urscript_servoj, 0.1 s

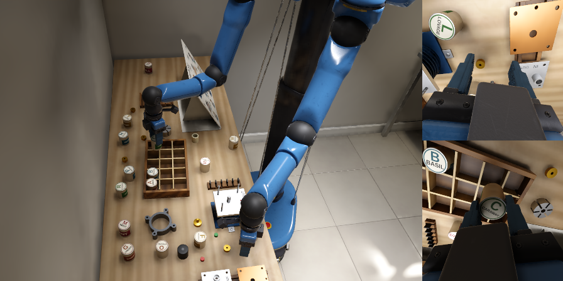R joints 6 13 90 0 -104 5, 513 -260 979, 0 0 -100, -19 -98 0, 42. L joints 10 30 59 0 -89 115, 603 307 947, 0 0 -100, 82 57 0, 59. Torso joints 845. Base. Camera 1138 588 2017, -53 -46 -71, -69 72 5
servoj([0.1014, 0.2281, 1.5782, -0.0001, -1.8103, 0.0943]) # right
rq_move(140) # right
servoj([0.1709, 0.5228, 1.0315, -0.0044, -1.5514, 2.0121]) # left
rq_move(94) # left
set_torso([0.845])
set_base([0.000, 0.000, 0.0000])

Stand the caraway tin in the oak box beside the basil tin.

servoj([0.0476, 0.3280, 1.4103, 0.0034, -1.7385, -0.0420]) # right
rq_move(165) # right
servoj([0.1716, 0.5217, 1.0335, -0.0035, -1.5525, 2.0114]) # left
set_base([0.000, 0.000, 0.0006])
